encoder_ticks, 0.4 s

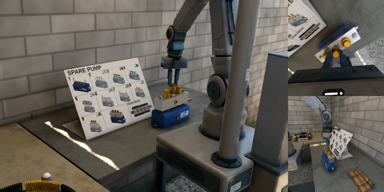R joints 13 10 -1 127 0 43 -170, 421 -90 191, 0 0 -100, -40 -92 0, 19. Torso joints 577. Base. Camera -537 845 587, 74 -59 -33, -61 -79 4
2198,2166,2040,3488,2048,2541,110,19,577,0,0,2048

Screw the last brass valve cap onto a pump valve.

2198,2188,2042,3500,2048,2506,113,11,577,0,0,2048
